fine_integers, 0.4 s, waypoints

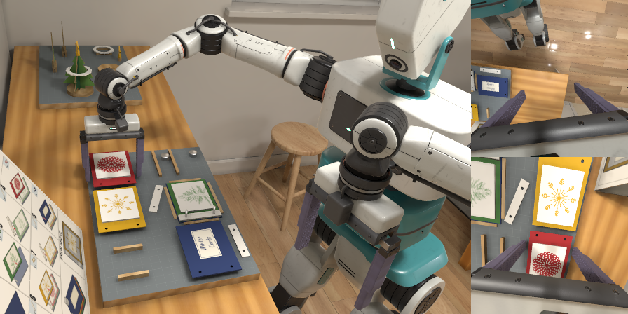R 503 -469 47, 0 0 -100, 96 -27 0, 120. L 400 183 260, 0 0 -100, 0 100 0, 128. Base. Camera 872 478 792, -53 -65 -55, -82 56 12
50276,-46891,4665,24964,19028,10,12043,40044,18281,25956,-5,31400,-2,12800,0,0,0

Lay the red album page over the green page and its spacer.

50276,-46891,4265,24955,19029,39,10243,40056,18289,25873,-7,31400,-1,12800,-28,8,-1
